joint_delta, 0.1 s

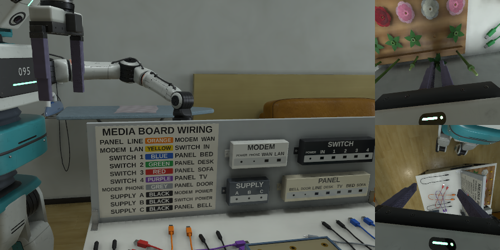R joints 141 38 -104 108 -47 97 -113, 341 -149 453, 0 0 -100, 0 100 0, 128. L joints 91 35 -108 76 101 -66 -34, 559 200 125, 5 -14 -99, 95 30 0, 17. Torso joints 401. Base. Camera 692 -777 538, -12 97 -23, 99 13 2

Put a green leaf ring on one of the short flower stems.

L500500499500500500500507 B500500500
